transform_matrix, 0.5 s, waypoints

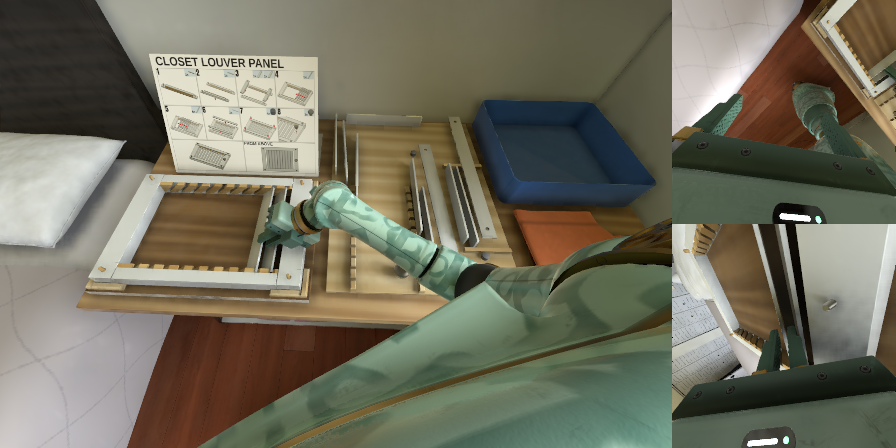R 484 -49 838, 38 64 -67, -34 -58 -74, 12. L 392 413 1248, 0 0 -100, 0 -100 0, 110. Base. Head -28 56. Camera 118 -33 1394, 49 -26 -83, -47 -88 0
right matrix: 0.863 -0.338 0.377 0.484 -0.506 -0.579 0.639 -0.049 0.002 -0.742 -0.670 0.838; gripper: 0.012
left matrix: 1.000 0.000 -0.002 0.392 0.000 -1.000 0.002 0.413 -0.002 -0.002 -1.000 1.248; gripper: 0.110
base: 0.000 0.000 0.000
head: -0.488 0.978

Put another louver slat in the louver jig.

right matrix: 0.866 -0.375 0.332 0.452 -0.501 -0.649 0.573 -0.108 0.001 -0.662 -0.749 0.883
